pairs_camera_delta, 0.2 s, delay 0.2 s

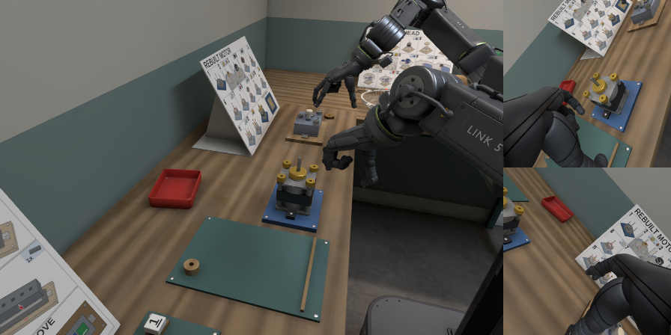R 224 -171 901, -2 86 51, -99 -7 8, 81, tips 13 -11 103, 20 88 105, 6 90 105, -8 34 56, -18 33 50. L 167 15 597, -2 86 51, 69 38 -61, 40, tips 13 -3 97, 12 -75 98, 5 -36 62, -9 -34 55, -18 -32 50. Base. Camera 482, 2 -86 -51

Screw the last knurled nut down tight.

done
